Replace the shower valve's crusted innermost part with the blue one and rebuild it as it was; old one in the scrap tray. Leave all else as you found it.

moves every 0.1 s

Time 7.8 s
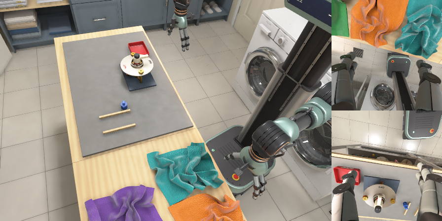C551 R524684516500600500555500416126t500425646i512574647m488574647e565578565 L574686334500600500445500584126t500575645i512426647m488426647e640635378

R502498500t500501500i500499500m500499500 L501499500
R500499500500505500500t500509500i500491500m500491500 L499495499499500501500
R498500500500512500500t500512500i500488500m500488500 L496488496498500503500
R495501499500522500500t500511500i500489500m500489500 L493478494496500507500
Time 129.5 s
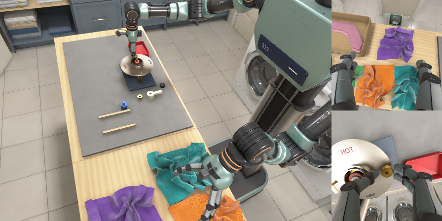C551 R466706514500600500485500599031t500475646i512523646m488523647e546645524 L526666310448582474455500589126t500575645i512426647m488426647e610670351

R502499500500557500500
R501499499500557500500
R501499500500557500500
R501500500500557500500
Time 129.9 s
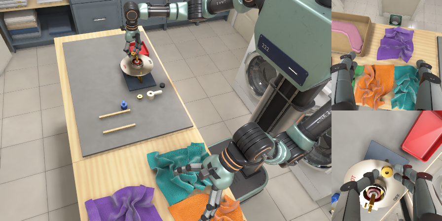C551 R466706514500600500569500572031t500475646i512523646m488523647e546645524 L526666310448582474455500589126t500575645i512426647m488426647e610670351

R502500500500553501500
R502499499500533501500
R502498500500513500500
hold
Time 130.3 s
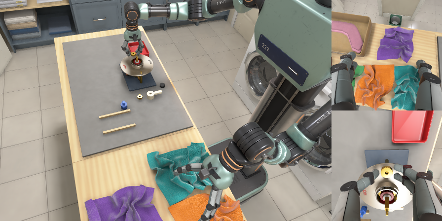C551 R466707515500600500592500539031t500475646i512523646m488523647e546645524 L526665310448581474455500589126t500575645i512426647m488426647e610670351

hold
R501499499500499500500t500505500i500496500m500496500
Rm500495500
R502498499500498500500t500506500i500496500m500495500
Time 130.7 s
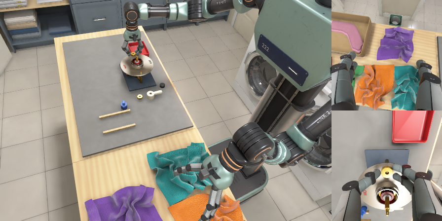C551 R466707514500600500592500540025t500478646i512521646m488520647e546645524 L526665310448582474455500589126t500575645i512426647m488426647e610670351

R502498499t500506500i500496500m500495500
R502499499500497500500t500501500i500496500m500495500
R502499500500495500500i500496500m500495500
R502499500500489500500i500501500m500498500
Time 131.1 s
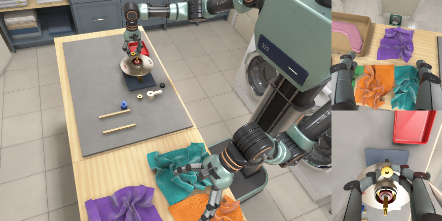C551 R466707514500600500589500545019t500480646i512517647m488515647e546646524 L526665310448581474455500589126t500575645i512426647m488426647e610670351

R501498500500481501500t500509497i500497498m500497498
R501498499500466501500t500515494i500492497m500493497
R501498500500452500500t500519493i500488496m500489496
R502498500500445500500
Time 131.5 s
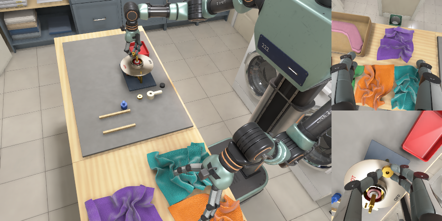C551 R466707514500600500553500585015t500484645i512516646m488515646e546646524 L526666310448582474455500589126t500575645i512426647m488426647e610670351

R502497500500444500500t500516494m500489496
R502497501500444501500m500488495
R501498501500444501500i500489496
R501497501500443501500
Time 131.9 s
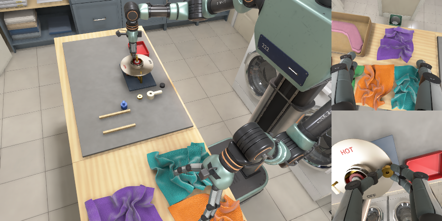C551 R467707514500600500476500597014t500484645i512516646m488514646e546645524 L526665310448581474455500589126t500575645i512426647m488426647e610670351

R501497500501442500500
R500497500501444500500
R500497500500443500500
R500497500500443501500
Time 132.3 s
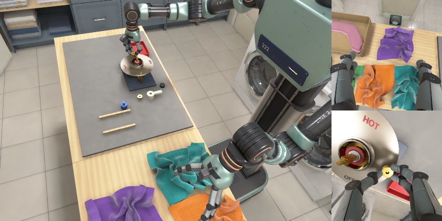C551 R467707514500600500414500550014t500483645i512516646m488514646e546646524 L526665310448581474455500589126t500575645i512426647m488426647e610670351

R500497500500442501500
R500497499500443500500
R500497499500443500500
R500497499500443500500
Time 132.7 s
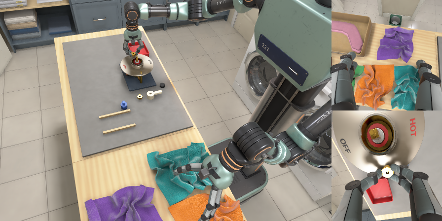C551 R467707515500600500404500472014t500483645i512516646m488514646e546645524 L526665310448581474455500589126t500575645i512426647m488426647e610670351

R500497498500444501500
R500497498500444501500
R500496498500442500500
R501496498500444500500
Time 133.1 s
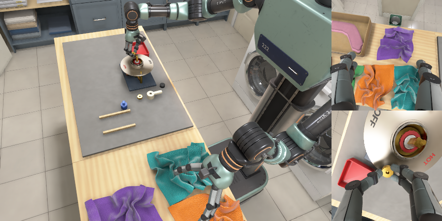C551 R466706515500600501453501411014t500483646i512516646m488514646e546645524 L526665310448581474455500589126t500575645i512426647m488426647e610670351

R501496497499444500500
R501496497499443500500
R501496497500443500500
R502496497500443501500
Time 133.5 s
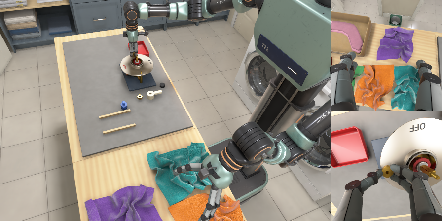C551 R466706515500600501531500405015t500483646i512516646m488514646e546645524 L525665310448582474455500589126t500575645i512426647m488426647e610670351

R502496498500443500500
R502496498500443500500
R502496498500443500500
R503496498500444500500
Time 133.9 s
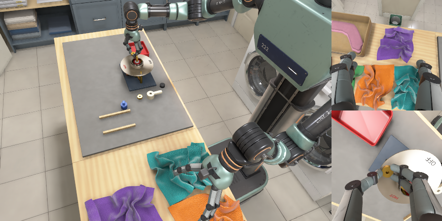C551 R466706514500600501590500457014t500483646i512516646m488514646e546645524 L525666310448582474455500589126t500575645i512426647m488426647e610670351

R503496498500447500500
R503496499500466500500
R503496499499487500500
hold
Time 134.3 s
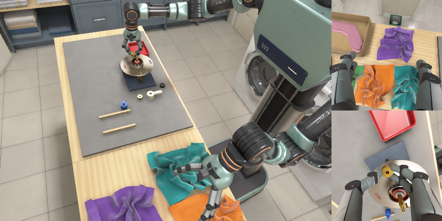C551 R466706514500600500600500496015t500483646i512516646m488514646e546645524 L525666310448582474455500589126t500575645i512426647m488426647e610670351

R503496499500500500500
hold
hold
R503498499500502500500t500512495i500493497m500492497
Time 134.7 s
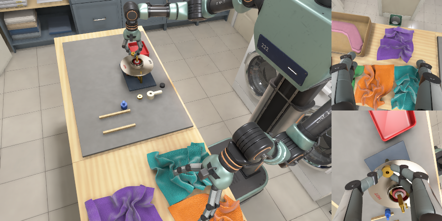C551 R466706514500600500600500497015t500483646i512516646m488514646e546645524 L525666310448582474455500589126t500575645i512426647m488426647e610670351

R503499499500504500500t500504498i500497499m500497499
R503499499500513500500t500499500i500501500m500501500
R502498499500524500500t500498500i500502500m500502500
R502498499500539500500t500498500i500504500m500504500
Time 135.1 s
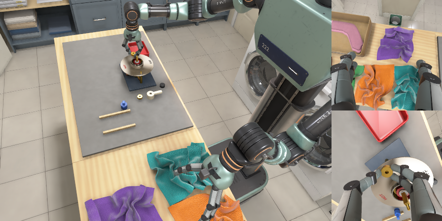C551 R466706514500600500596500473019t500480646i512517646m488516646e546645524 L526665310448581474455500589126t500575645i512426647m488426647e610670351

R502498500500550500500t500497500i500505500m500505500
R502498500500555500500t500495499i500506500m500507500
R502498500500555500500t500496499i500504500
R501498500500557501500
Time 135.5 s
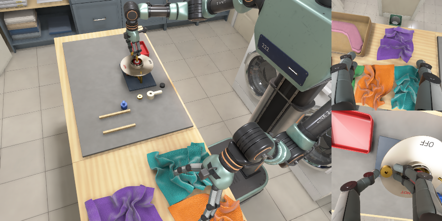C551 R466706514500600500549500413030t500475645i512523646m488522646e546645524 L526665310448581474455500589126t500575645i512426647m488426647e610670351

R501498500500556501500t500499500
R501498500500556500500t500501500
R502498499499556500500i500500501
R502498499500556500500
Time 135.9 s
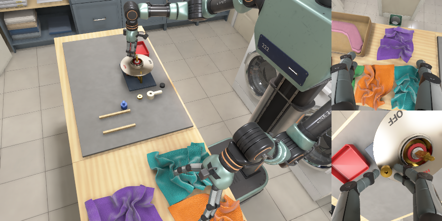C551 R466706514500600500471500404030t500476645i512523646m488523646e546645524 L526666310448582474455500589126t500575645i512426647m488426647e610670351

R502498500500555500500
R501498500500557500500
R501499500500556501500
R501499499500556501500
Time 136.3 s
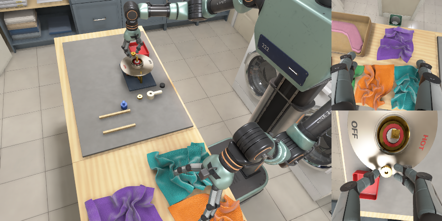C551 R466706514500600500411500454030t500476645i512523647m488523646e546645524 L526665310448581474455500589126t500575645i512426647m488426647e610670351

R502499499500556500500
R502498500500557500500
R502498500500557500500
R501498500500557500500
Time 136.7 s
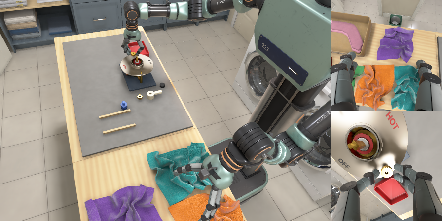C551 R466706514500600500405500532030t500476645i512523647m488523646e546645524 L526665310448581474455500589126t500575645i512426647m488426647e610670351

R501498500500556500500
R502499499500555501500
R502499499500557501500
R502498500500556500500
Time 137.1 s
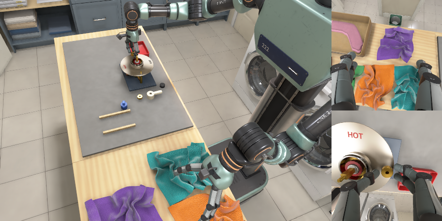C551 R466706514500600500457500590030t500476645i512523647m488523646e546645524 L526665310448581474455500589126t500575645i512426647m488426647e610670351

R501498500500556500500
R501499499500557500500
R501500499500556500500
R502499500500556500500
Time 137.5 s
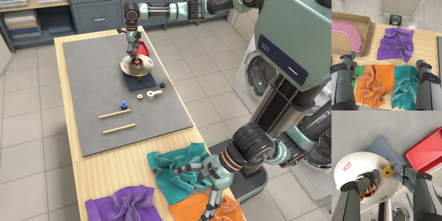C551 R466706514500600500526500597030t500476645i512523647m488523646e545645524 L526665310448581474455500589126t500575645i512426647m488426647e610670351

R502499500500556501500
R502499500500557501500
R502499500500552500500
R501499500500533500500
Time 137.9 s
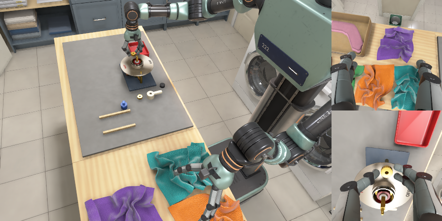C551 R466706514500600500590500545030t500476645i512523647m488523646e546645524 L526665310448581474455500589126t500575645i512426647m488426647e610670351

R501499499500514500500
R501499499500503500500
hold
Rt500503500i500495499m500497500
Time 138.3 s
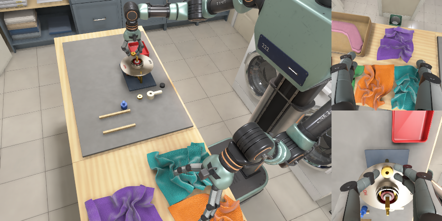C551 R466707514500600500592500539030t500476645i512523647m488523646e546646524 L526665310448582474455500589126t500575645i512426647m488426647e610670351

R502498500500499500500t500504500i500494499m500496500
Rt500504500i500495500
R502498500500498500500t500504500i500496500m500496500
R502499500t500504500i500496500m500496500
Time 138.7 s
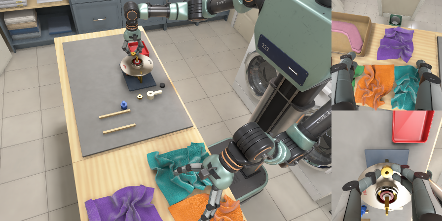C551 R466706514500600500591500541021t500480645i512518647m488519646e546645524 L526665310448581474455500589126t500575645i512426647m488426647e610670351

R502499500500497500500t500499500i500495500m500496500
R502499500500495500500i500501500m500496500
R502498500500489500500i500501500m500496500
R502498500500481501500m500496500
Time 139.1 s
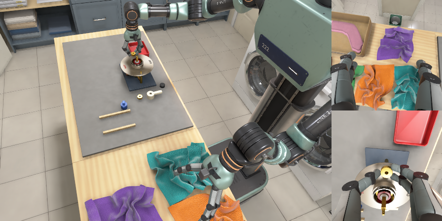C551 R467706514500600500586500551020t500479645i512517647m488515646e546645524 L526665310448581474455500589126t500575645i512426647m488426647e610670351

R501498500500466501500i500499500m500501500
R501498500500452500500t500505499i500495499m500498499
R501498500501445500500t500509497i500493498m500495498
R501498499500445500500t500512496i500491497m500491497
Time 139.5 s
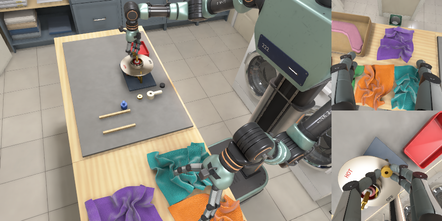C551 R466706514500600500544500590018t500480645i512515646m488515646e546645524 L526665310448581474455500589126t500575645i512426647m488426647e610670351

R501498500500444500500t500509497i500494498m500492497
R501498500500443500500t500510497i500493498m500491497
R502498500500444501500
R502498499500444500500
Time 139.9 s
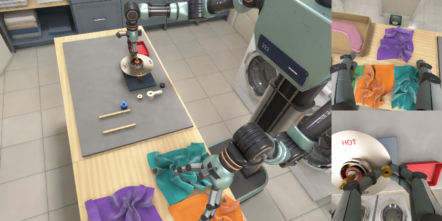C551 R467706514500600500457500590016t500481645i512514646m488514646e546645524 L526665310448581474455500589126t500575645i512426647m488426647e610670351

R501497499500443500500
R501497499500444500500
R501497499500443500500
R502497499500444500500t500511495i500492496m500490496
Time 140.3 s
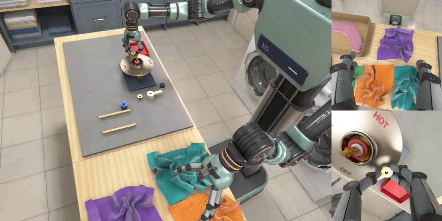C551 R466706514500600500409500542016t500481645i512514646m488514646e546645524 L526665310448581474455500589126t500575645i512426647m488426647e610670351

R502497499500443500500t500513495i500491496m500489496
R502497499500443500500t500514494i500490496m500488495
R502497499500442500500
R502497499500443500500
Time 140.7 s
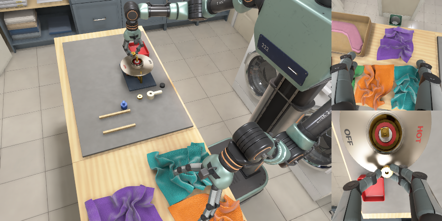C551 R466706514500600500407500463016t500481645i512514646m488514646e546645524 L526665310448582474455500589126t500575645i512426647m488426647e610670351

R502496499500443500500
R502496499500443500500
R502496499500443500500
R502496499500443500500
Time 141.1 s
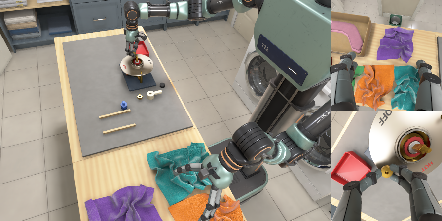C551 R466706514500600500472500404016t500481645i512514646m488514646e546645525 L525665310448582474455500589126t500575645i512426647m488426647e610670351

R502496499500443500500
R502496499500444500500
R502496499500443500500
R502496500500444500500
